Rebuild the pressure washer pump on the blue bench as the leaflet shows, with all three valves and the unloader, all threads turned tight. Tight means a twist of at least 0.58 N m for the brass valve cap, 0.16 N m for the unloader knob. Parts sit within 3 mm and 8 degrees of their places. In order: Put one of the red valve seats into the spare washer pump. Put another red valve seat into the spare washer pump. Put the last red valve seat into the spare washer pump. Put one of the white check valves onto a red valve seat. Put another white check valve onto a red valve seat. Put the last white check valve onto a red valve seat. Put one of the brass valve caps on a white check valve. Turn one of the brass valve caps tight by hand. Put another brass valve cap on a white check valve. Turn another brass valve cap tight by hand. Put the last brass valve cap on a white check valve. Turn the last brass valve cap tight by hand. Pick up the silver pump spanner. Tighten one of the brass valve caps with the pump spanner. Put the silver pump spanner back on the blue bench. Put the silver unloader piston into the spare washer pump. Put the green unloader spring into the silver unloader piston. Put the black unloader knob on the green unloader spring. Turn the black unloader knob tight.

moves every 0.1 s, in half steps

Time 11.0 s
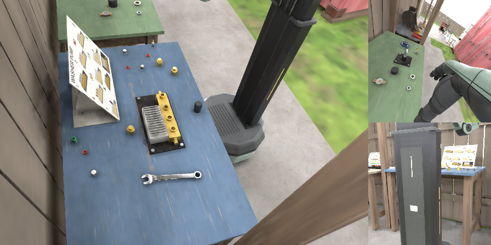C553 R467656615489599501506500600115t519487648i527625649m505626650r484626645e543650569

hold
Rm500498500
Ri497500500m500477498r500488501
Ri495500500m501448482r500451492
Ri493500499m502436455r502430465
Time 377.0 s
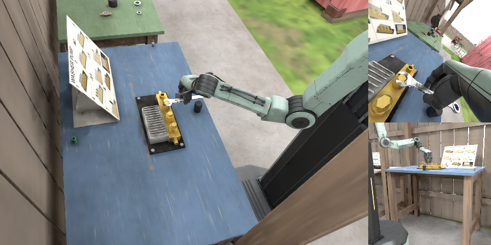C553 R525715447498600507476493597015t520539648i531572650m509574650r486552568e622666396

Rt504514496i498488496m499488494
Rt504515496m499489495
hold
hold
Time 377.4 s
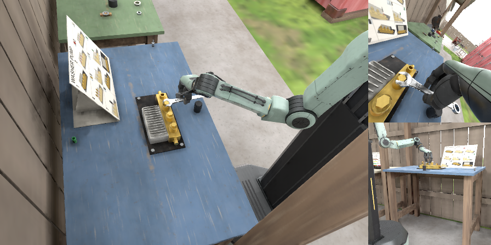C553 R525715447498600507475493597015t520539648i531572650m508574650r486552568e622666396

R497498504500488500500
R495498512500478500500
R499498510500484500500
R502498508
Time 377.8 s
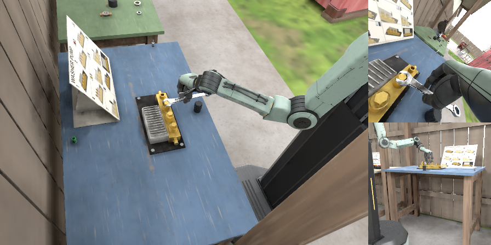C553 R525715449498600506465494594015t521538649i531571650m508572649r486552568e624666397

R507500508t503515496i498491497m499492497
R512500509t502515496m499493497
R518498513t501514496i498492497
R522496515m500494497
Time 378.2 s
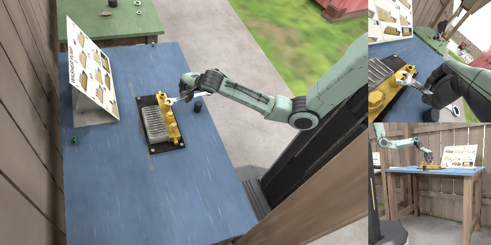C553 R527715451497600506465493593015t522537649i530571650m508572649r486552568e625666397

R522492515t500513496i499493497
R518484513
R511470499502502504500t500515496
R503460480501502506500t501517495i499492497m499493497
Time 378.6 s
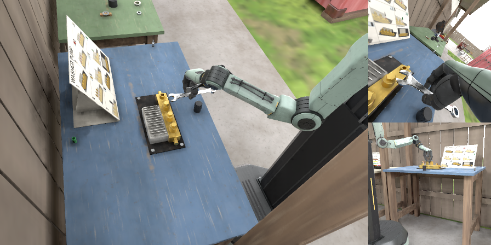C553 R530710452495600507466492594015t521537649i530571649m508572649r486552568e628667396

R495462457500504509500t501519494i499491497
R489470438501504513500
R488476424501506515500
R486482416501506518500m500492497
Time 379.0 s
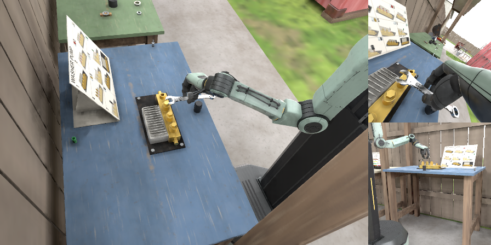C553 R528703438485599508471488595015t521538649i531571649m507572649r486552568e632667394

R484488413500506516500t500519494
R482492414498506513500
R481500412496506509500
R481504412494506506500
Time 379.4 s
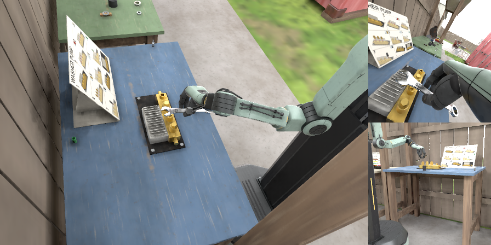C553 R523702418476597508477486596015t521538649i531571649m508572649r486552568e633667392

R481508412493504504500t500518494
R481512412494504501500
R481516412492504498500
R480518413494504497500
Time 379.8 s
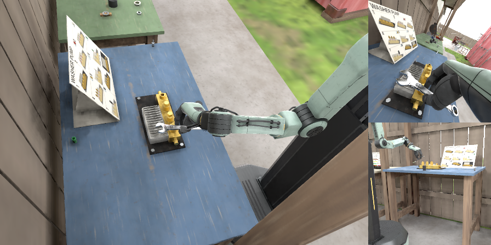C553 R519705399476597505480490598015t520538648i531571649m508572650r486552568e627666389

R479524416494504494500
R480526418495504491500
R480530418498504488500
R480534418499504485500
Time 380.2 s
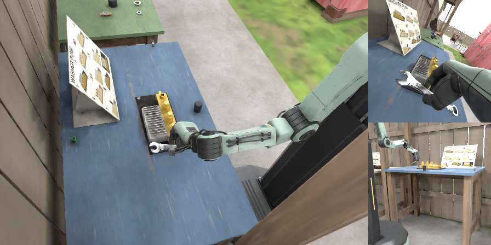C553 R515712381483598505483492598015t520538648i531571649m508572650r486552568e616664382

R480538422499504482500
R480538426499504482500
R482538434500504484500
R486538446499504487500
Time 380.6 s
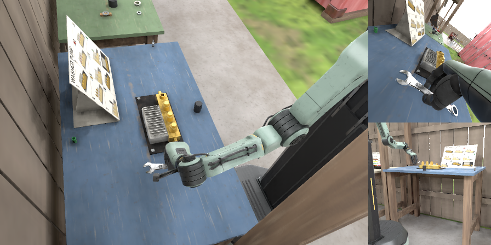C553 R512721365495600506486493599015t520538648i531571649m508572650r486552568e601657372

R491540464499502489500
R496540480
R498536492
R501530497
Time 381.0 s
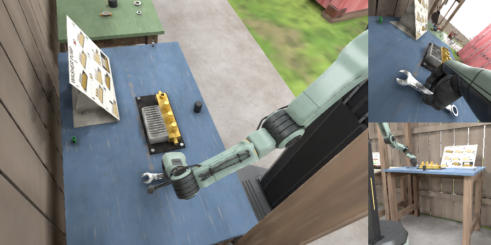C553 R511730361499600506487494599015t520538648i531571649m508572650r486552568e593652367

R500520500
R500512500
hold
hold
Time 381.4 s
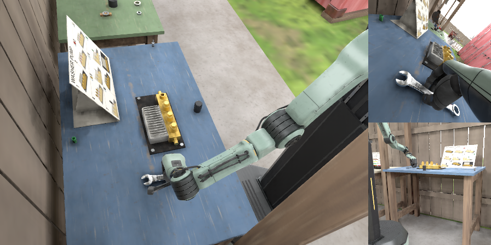C553 R511732361499600506487494599015t520538648i531571649m508572650r486552568e593652367

R501506502t500513496i499494498m500493497
Rt500505499i500498499m500498499
Rt500499500i500501500m500501500
R500506500502498499500
Rt500499500
